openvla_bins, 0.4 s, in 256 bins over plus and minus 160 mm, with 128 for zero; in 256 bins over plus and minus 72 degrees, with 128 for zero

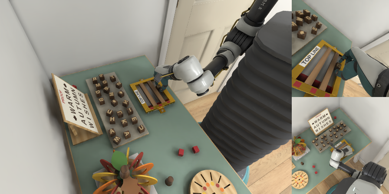R 59 -50 775, -11 60 79, -45 -74 50, 16, tips 15 25 124, 15 68 125, 7 45 65, -10 41 58, -22 41 52. Base. Camera 597, 8 -63 -78

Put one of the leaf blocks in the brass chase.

125 120 117 128 127 127 39 128 130 129 129 127 128 128 127 132 127 129 131 128 128 130 128 128 128
